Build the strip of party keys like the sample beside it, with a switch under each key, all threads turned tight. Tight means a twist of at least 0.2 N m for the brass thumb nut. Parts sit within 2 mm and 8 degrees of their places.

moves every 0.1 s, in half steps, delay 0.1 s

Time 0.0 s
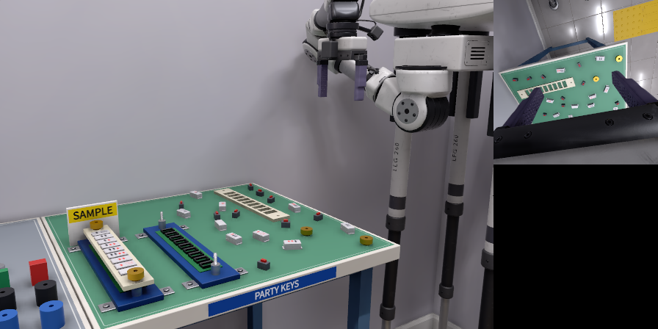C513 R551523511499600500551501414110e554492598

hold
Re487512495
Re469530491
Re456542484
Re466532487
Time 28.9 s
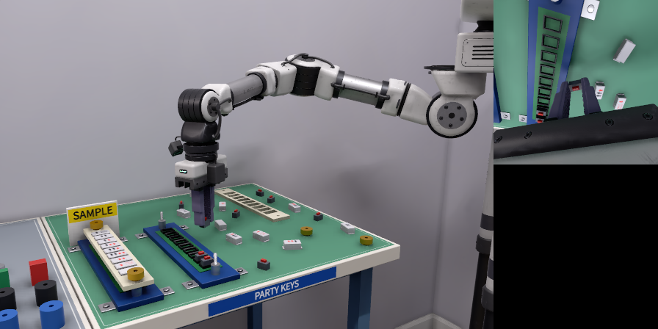C513 R475580468499600500558501582019e532511538

R493506422502548501500
R494508441501536503500
R495512457501526503500
R498514477500516500500
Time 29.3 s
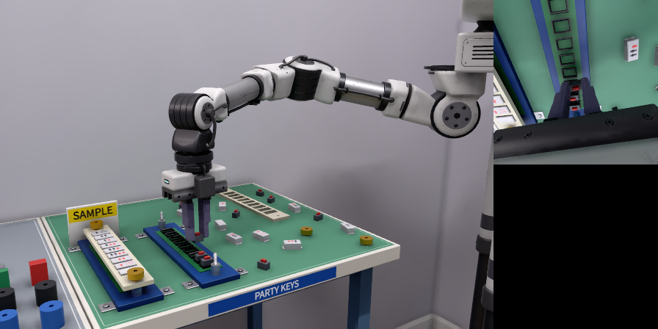C513 R474581451498600501582501558019e529512522

R500514491
R498508499500502500500
hold
R500500500
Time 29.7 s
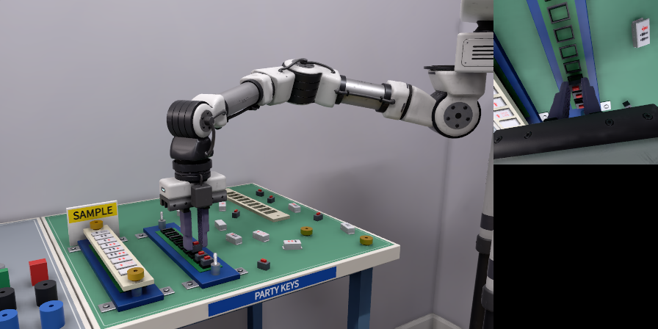C513 R473584448498600501586502551019e529514519

hold
hold
R499506502
R501510503
R501512503
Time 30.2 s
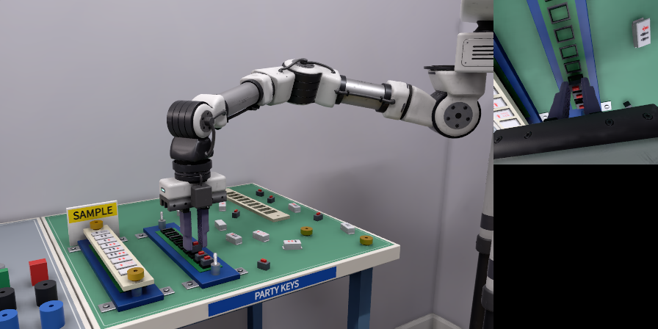C513 R473584448497600501586502551019e529514519

R500512500
R500510500
R500508500
R500506500
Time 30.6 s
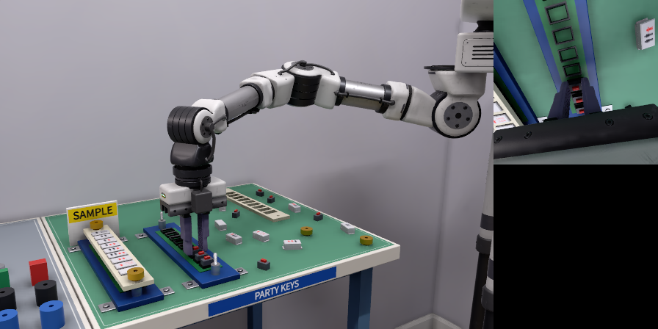C513 R473586449497600501586502551019e529515519

R500510500
hold
R500510500500500500500
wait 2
R500506500500500500511
R500504500
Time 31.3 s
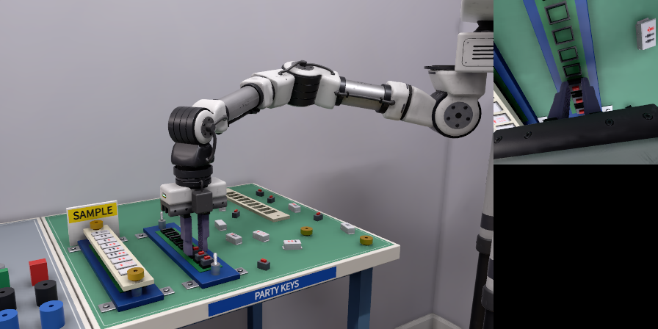C513 R473586449497600500586502551019e529515520

hold
hold
hold
R500498500
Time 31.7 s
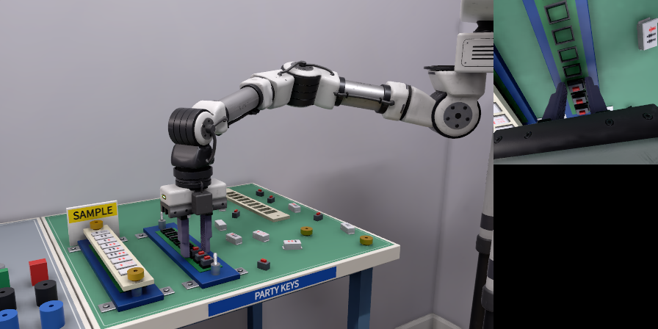C513 R473587449497600500586503551030e529516520

hold
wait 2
R500484500
R502468505500498500500
R507462526500492500500
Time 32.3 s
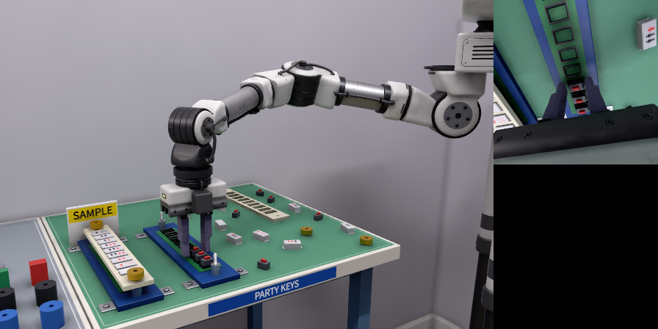C513 R473586449497600500586502551030e529515520

R514468552498482499503
R520478580498476499500
R527488597498472499500
R530494603499470497500
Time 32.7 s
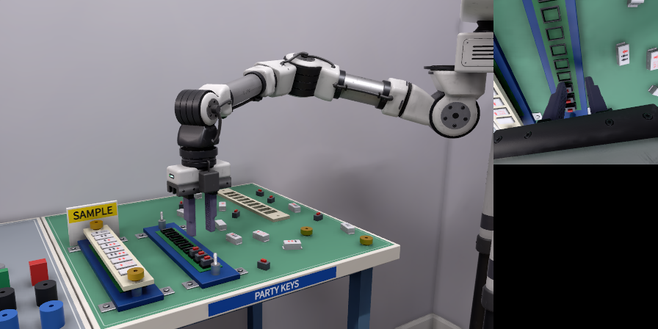C513 R476579458497600500580502560033e531510531

R529498605501470498500
R529500605501470498500
R528498604500470500500
R528498602498470499500
